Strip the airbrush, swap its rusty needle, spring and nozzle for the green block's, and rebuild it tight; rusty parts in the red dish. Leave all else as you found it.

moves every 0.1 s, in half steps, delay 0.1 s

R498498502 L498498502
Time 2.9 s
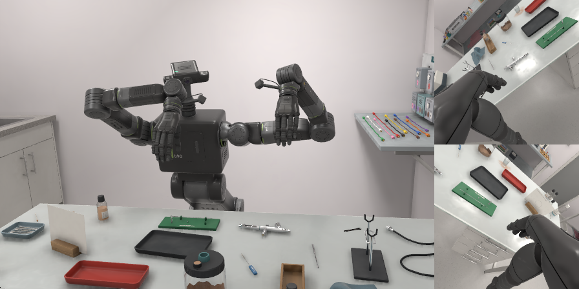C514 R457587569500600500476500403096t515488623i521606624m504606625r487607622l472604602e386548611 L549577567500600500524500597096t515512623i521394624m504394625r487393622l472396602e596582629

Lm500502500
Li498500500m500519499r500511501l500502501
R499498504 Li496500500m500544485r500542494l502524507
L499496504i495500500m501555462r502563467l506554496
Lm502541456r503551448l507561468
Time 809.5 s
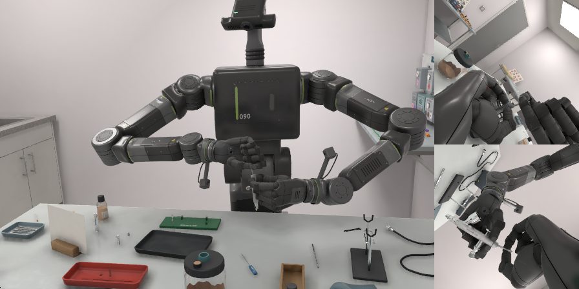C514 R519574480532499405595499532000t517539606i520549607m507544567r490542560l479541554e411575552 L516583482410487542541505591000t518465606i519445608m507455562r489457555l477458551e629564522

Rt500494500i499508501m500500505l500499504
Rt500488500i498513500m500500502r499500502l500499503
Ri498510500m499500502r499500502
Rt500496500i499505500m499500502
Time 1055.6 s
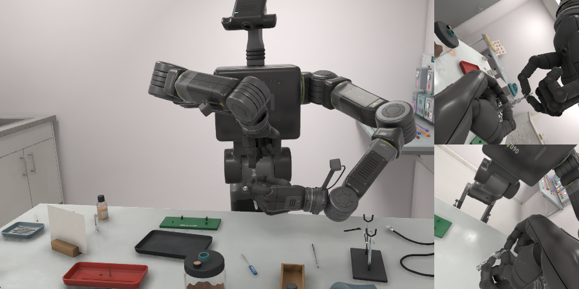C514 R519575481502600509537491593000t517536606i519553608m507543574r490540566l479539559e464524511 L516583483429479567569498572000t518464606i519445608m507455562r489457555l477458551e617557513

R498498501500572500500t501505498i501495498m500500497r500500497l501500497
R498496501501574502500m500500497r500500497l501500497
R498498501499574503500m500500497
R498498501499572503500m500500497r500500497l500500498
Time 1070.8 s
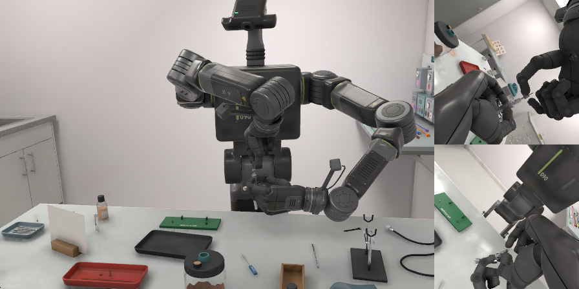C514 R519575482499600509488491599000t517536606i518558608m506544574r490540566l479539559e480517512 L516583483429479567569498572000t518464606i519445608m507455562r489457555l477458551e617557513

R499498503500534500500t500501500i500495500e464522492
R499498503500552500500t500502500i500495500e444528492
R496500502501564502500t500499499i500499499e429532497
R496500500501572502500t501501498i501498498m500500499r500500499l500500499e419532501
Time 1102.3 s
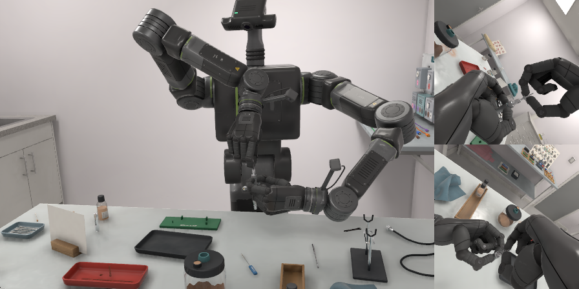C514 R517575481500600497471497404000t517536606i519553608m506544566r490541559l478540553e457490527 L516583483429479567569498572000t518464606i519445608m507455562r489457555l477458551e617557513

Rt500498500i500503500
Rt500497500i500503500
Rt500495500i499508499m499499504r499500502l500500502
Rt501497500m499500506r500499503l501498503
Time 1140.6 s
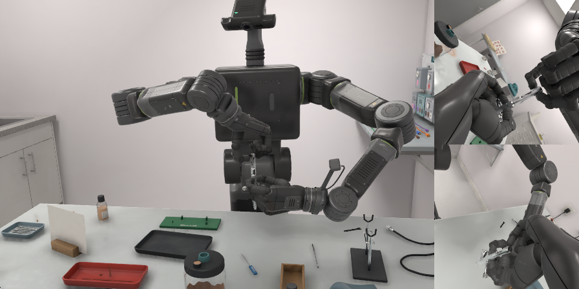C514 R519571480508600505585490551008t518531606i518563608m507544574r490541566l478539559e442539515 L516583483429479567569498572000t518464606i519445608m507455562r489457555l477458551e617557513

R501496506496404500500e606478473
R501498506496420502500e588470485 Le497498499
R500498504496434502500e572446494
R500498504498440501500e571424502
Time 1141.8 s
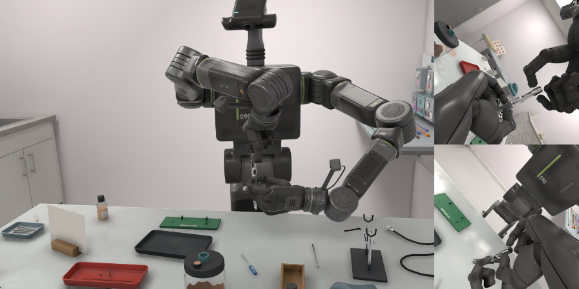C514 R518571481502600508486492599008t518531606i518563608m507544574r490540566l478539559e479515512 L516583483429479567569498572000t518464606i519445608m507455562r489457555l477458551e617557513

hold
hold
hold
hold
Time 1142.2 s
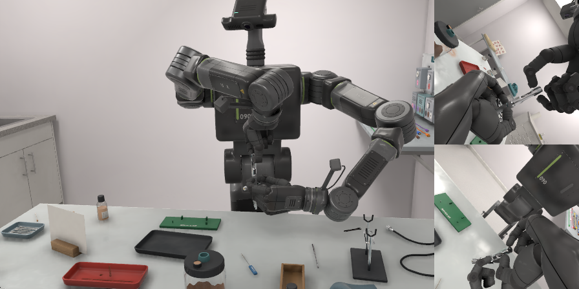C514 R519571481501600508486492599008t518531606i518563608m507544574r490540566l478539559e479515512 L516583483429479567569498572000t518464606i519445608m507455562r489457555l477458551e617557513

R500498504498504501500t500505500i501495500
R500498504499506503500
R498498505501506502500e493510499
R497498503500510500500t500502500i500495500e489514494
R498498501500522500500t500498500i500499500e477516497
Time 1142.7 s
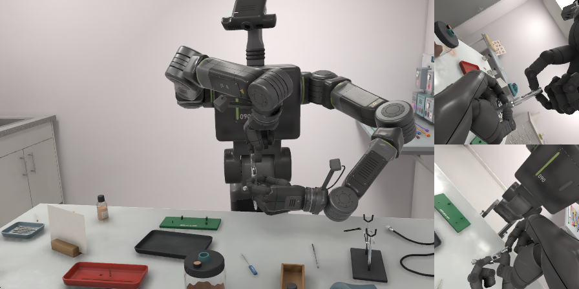C514 R519571482501600508489492599002t518534606i519559608m507544574r490540566l478539559e478516512 L516583483429479567569498572000t518464606i519445608m507455562r489457555l477458551e617557513

R498500501500534500500t500502498i500496498m500500499r500501498l501500499
R498500501500550500500t501506496i501494496m500500497r500500497l501500497e449524494
R496498502501564502500t501508496i501493496r500500497e430530496
R496498502503572501500t501509496i502492496m500500497r500500497e421532500
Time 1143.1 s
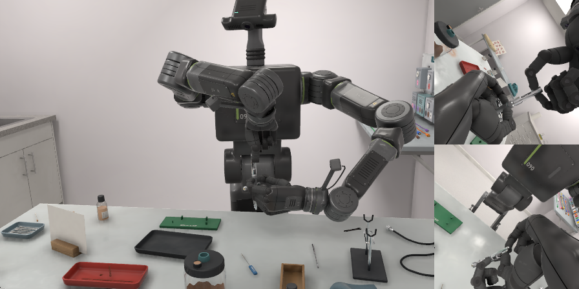C514 R519571481502600508512492599000t518535605i519556607m507544573r490540564l479539558e471519511 L516583483429479567569498572000t518464606i519445608m507455562r489457555l477458551e617557513

R496498502500574500500m500500497r500500497l500500498
R498498501500574500500m500500497r500500497l500500498e416520513
R498498501501574502500m500500497r500500497l500501498e418528517
R498498501503572501500i500491495m500500497r500500497l500501498
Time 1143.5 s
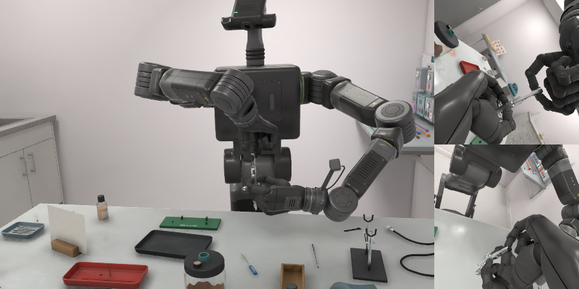C514 R519571481505600506560492580000t517535606i520556607m507544569r490540561l479540555e454523513 L516583483429479567569498572000t518464606i519445608m507455562r489457555l477458551e617557513

R498496501500572500500
R498498501500572500500m500500497r500501498l500501498
R498498501500574500500
R498498501501572502500
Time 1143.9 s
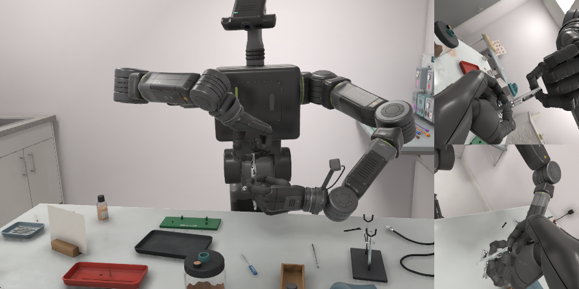C514 R519571480507600504592492539000t517535606i519556607m507544565r490540558l479541553e439525518 L516583483429479567569498572000t518464606i519445608m507455562r489457555l477458551e617557513

R499498503501574502500m500501498r499501499l500501499
R499498503502572499500e466450537
R499498503502572499500
R498498501501574502500r500502499
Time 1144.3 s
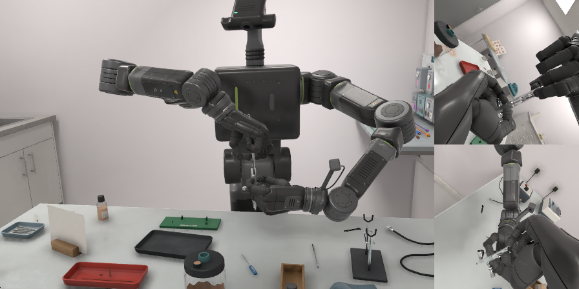C514 R518571480507600501599493488000t517535606i519556608m507545563r490541557l478542551e429518526 L516583483429479567569498572000t518464606i519445608m507455562r489457555l477458551e617557513

R501498502501572502500
R502498504501566502500e546390534
R502498504500562500500
R499498503500560500500
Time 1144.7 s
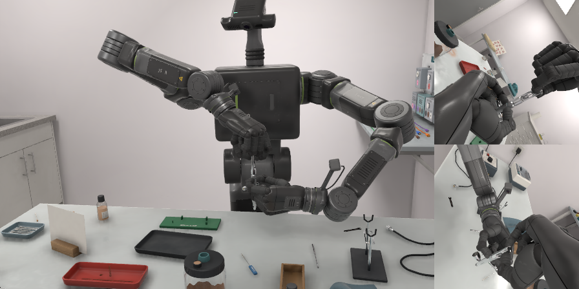C514 R518571480506600499581494442001t517535606i519556608m507545563r490543556l478542551e432499533 L516583483429479567569498572000t518464606i519445608m507455562r489457555l477458551e617557513

R497498503503558501500e578420529
R497498503503556501500e548464509
R499500503501562502500e517502488 Lt504481489i505521482
R498500501500568500500e510520474
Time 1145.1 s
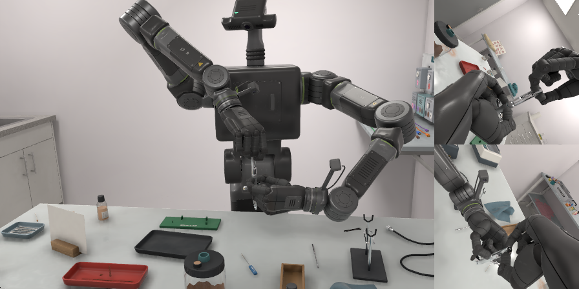C514 R518571480504600498551496414001t517535606i519556607m507545563r490543556l478542551e446482539 L516583483429478567569498572000t518464606i519445608m507455562r489457555l477458551e617557513

R496498502500572500500e521520469
R500498504501574502500
R502498505501574502500
R502498505501574502500e565504478
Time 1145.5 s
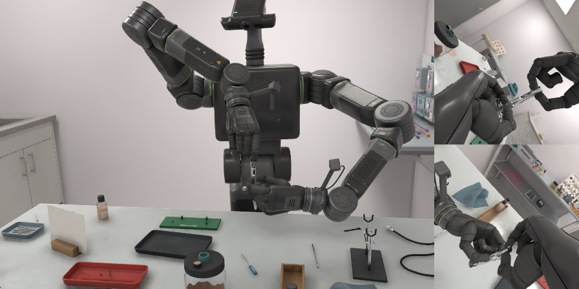C514 R517571480502600496504496400000t517535606i519556608m507545563r490543556l478542551e451484534 L516583482429479567569498572000t518464606i519445608m507455562r489457555l477458551e617557513

R502498505501564502500e538526468
R500500504503552501500e521538462
R496498502503530501500
R496500502500512500500
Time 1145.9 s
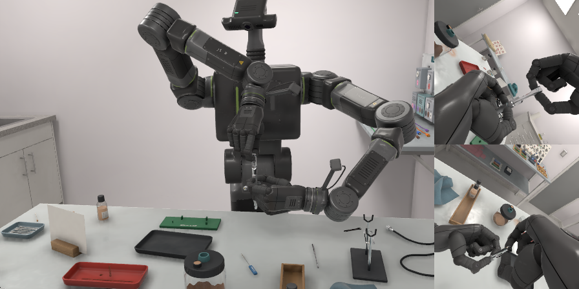C514 R517571481499600496459496409000t517535606i519556608m507545563r490543556l478542551e460488528 L517583483429478567569498572000t519464606i519445608m507455562r489457555l477458551e617557513

hold
R500498504
hold
Rt501505498i501495497e495510493
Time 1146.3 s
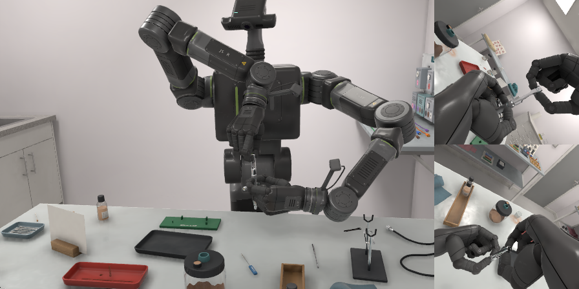C514 R517571481499600496454496411000t517535606i519556608m507545563r490543556l478542551e461489527 L516583483429479567569498572000t519464606i519445608m507455562r489457555l477458551e617557513

R498500501501498502500t500501500i500499500
R498500501503490501500t500499500i500501500e483520490
R498498501501478502500t500498500i500502500e467524490
R498498501500460500500t500497500i500502500
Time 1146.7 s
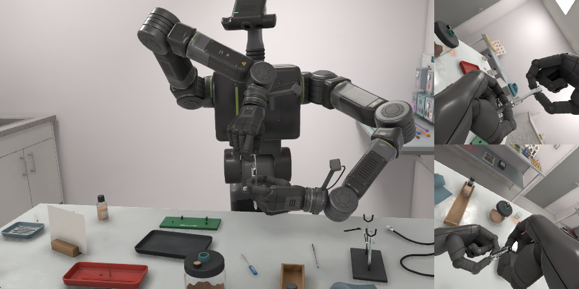C514 R517571481498600497457497410001t517534606i518557608m507545563r490543556l478542551e459491526 L516583483429478567569498572000t519464606i519445608m507455562r489457555l477458551e617557513

R498498501499436498500t500497500i500502500
R498500501500418496500t500497500i499503500e413524516
R498498501500404496500t500499500i499504499m500499505r500498504l501498503
R500498500498402496500i499503500m500499506l500499503
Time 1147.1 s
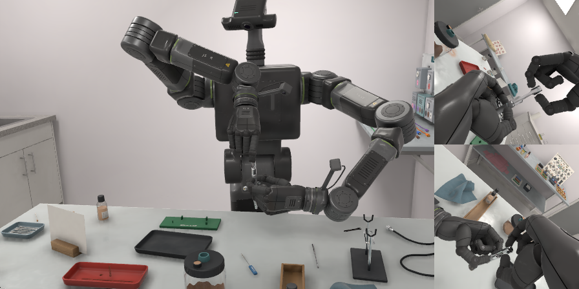C514 R517571480500600497497497400006t517531606i518560608m507545563r490543556l478542551e446496527 L516583483429479567569498572000t519464606i519445608m507455562r489457555l477458551e617557513

R502498499498410496500i500502500m499501507r500498507l500499504e429540518
R502498499498420496500m499500506r500500504l500499502
R504496500498426496500t500500501m500500505r500500502l501498504
R504496500498428496500m500499504r500500502e462576488
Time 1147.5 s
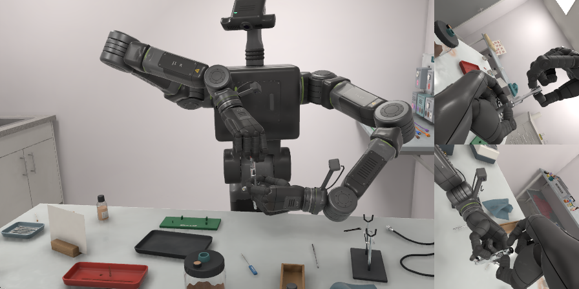C514 R517572480504600498558497419008t517531606i518563608m506544570r490541562l478540555e431503531 L516583483429479567569498572000t519464606i519445608m507455562r489457555l477458551e617557513

R503498501499428498500m500500502l501499503e469600479
R501500502499424498500r500500502e483616472
R501500502499416498500r500500502l500500501e511608465
R502500504499408498500
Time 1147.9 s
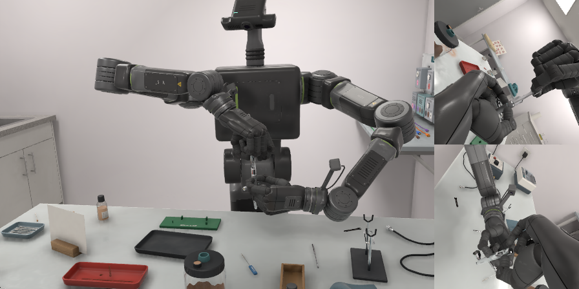C514 R518571480506600501591495458008t517531607i518564608m506544574r490541564l479539559e425522527 L516583483429479567569498572000t519464606i519445608m507455562r489457555l477458551e617557513

R504498505498398496500r500499501
R506498504498392496500
R506498504498392496500e596518451 Le497502499
R505498507498392496500
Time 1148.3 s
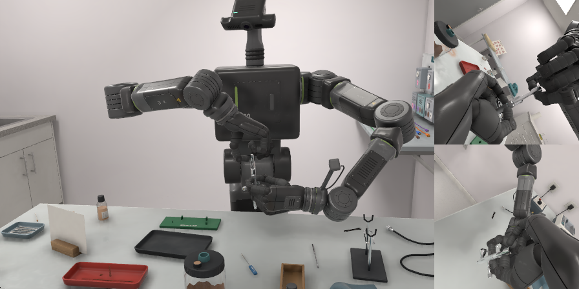C514 R518571480506600505596493526008t517531607i518564608m506544574r490540566l479539559e436536518 L516583483429479567569498572000t519464606i519445608m507455562r489457555l477458551e617557513

R503498507497392499500
R501498506497396499500e617490468
R501496506497414499500e597476481 Le497500497
R500496504498432501500e574460494
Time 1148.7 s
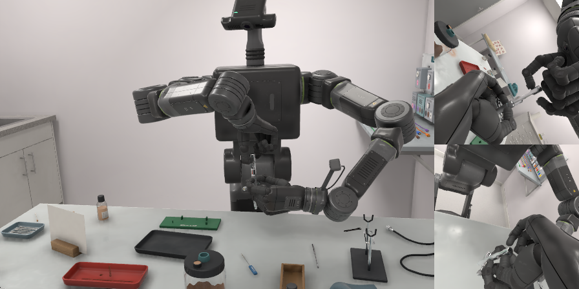C514 R519572481505600508552490585008t517531607i518564608m506544574r490540566l479539559e457536510 L516583483429479567569498572000t519464606i519445608m507455562r489457555l477458551e617557513

R498498505498438501500e568434501
R498498505498440501500e574412509
R497498503497442499500e579412515
R496496502497454499500e570430519
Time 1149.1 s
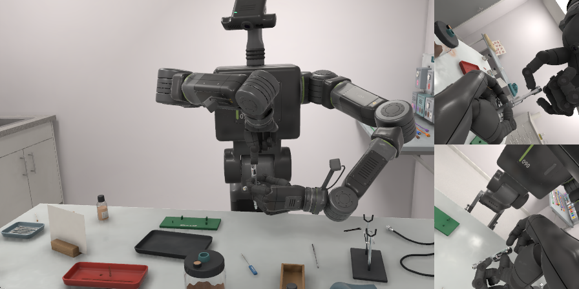C514 R519572482501600509507490599008t517531607i518564608m506544574r490540566l479539559e472524510 L516583483429479567569498572000t519464606i519445608m507455562r489457555l477458551e617556513

R496496502498474501500
hold
R496500502500500500500
Lt502481489
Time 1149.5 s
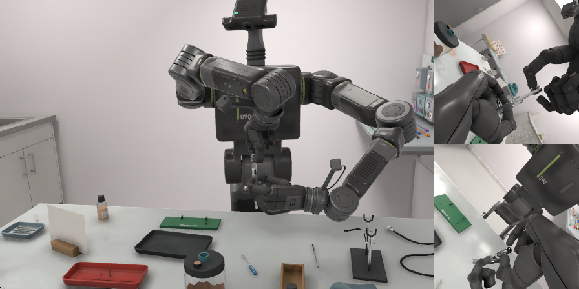C514 R519571482499600508486492599008t517531607i518564608m506544574r490540566l479539559e481515513 L517583483429478567569498572000t519464606i519445608m507455562r489457555l477458551e617557513

hold
hold
R497498503501502497500t500503500i500497500
R496496502502504495500t500505500i500495500
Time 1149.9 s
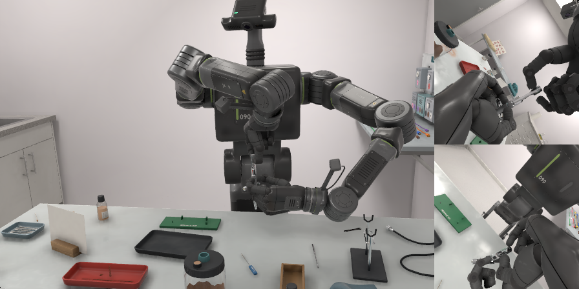C514 R519571482500600509486491599008t517531607i518564608m506544574r490540566l479539559e481515513 L516583483429479567569498572000t519464606i519445608m507455562r489457555l477458551e617557513

R496496500502506495500
R496496502501510497500i500495500
R496498502500522500500i500495500e476514495
R497498503501534502500t500497499i500499499
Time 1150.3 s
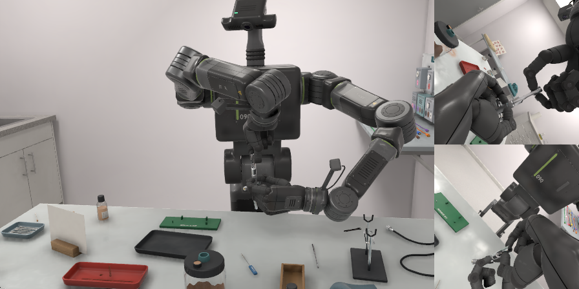C514 R519571481503599510491490599001t517535607i518559608m506544574r490540566l479539559e479515512 L516583483429479567569498572000t519464606i519445608m507455562r489457555l477458551e617557513

R496500502501552502500t501501498i501497498r500500499e444526492
R498498501503566501500t501506496i501495496m500500497r500500497l500501498e426530496
R497498499503572501500t501509496i501492496l501500497e415536500
R498498501503574501500t501507496i501493496m500500497r500500497l501501497e413532506
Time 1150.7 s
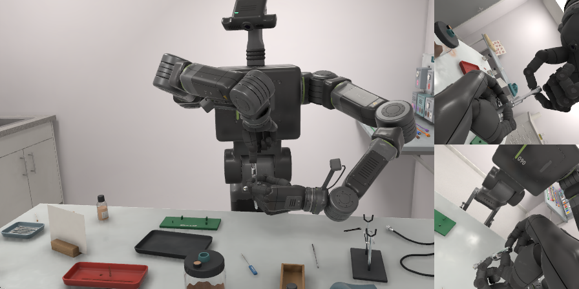C514 R519571481505599509525490596001t517534606i519557607m506544573r490540565l479539559e468520511 L516583483429479567569498572000t519464606i519445608m507455562r489457555l477458551e617556513

R498498501503572501500t501508496i502491496m500500497r500500497l501501498e415530511
R498496501503572503500m500500497r500500497l501500498e418532517
R498496501502572504500m500500497r500500497l500500498
R498498501501574502500m500500497r500500497l500500498
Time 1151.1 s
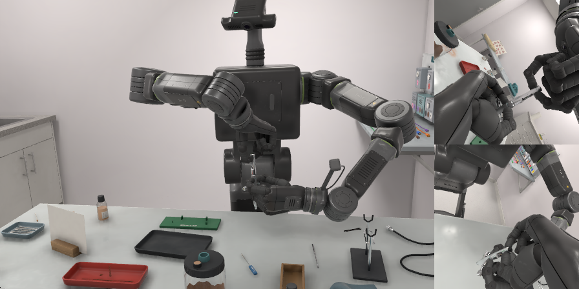C514 R519571480507599508569489571000t517535606i519556607m506544569r490540561l479540555e450526513 L516583483429479567569498572000t519464606i519445608m507455562r489457555l477458551e617556513

R496498502501572502500
R496498502503572503500t501509496m500500497r500501498l500501498
R498498501503572503500
R498498501503574501500
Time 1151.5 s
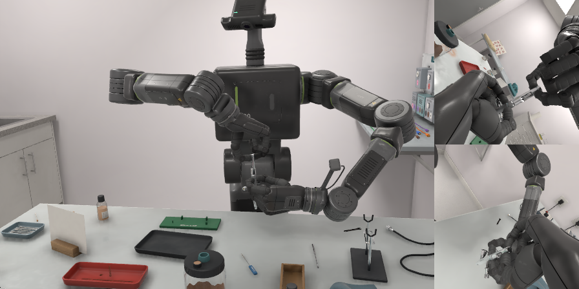C514 R518571480509599505596490526000t517535606i520556608m506544566r490540558l479540553e435525520 L516583483429479567569498572000t519464606i519445608m507455562r489457555l477458551e617556513

R498498501501574502500m500501498r499501499l500501499e462450539
R499498503501572502500
R499498503503574503500
R499498503503572503500r500501499e519402533
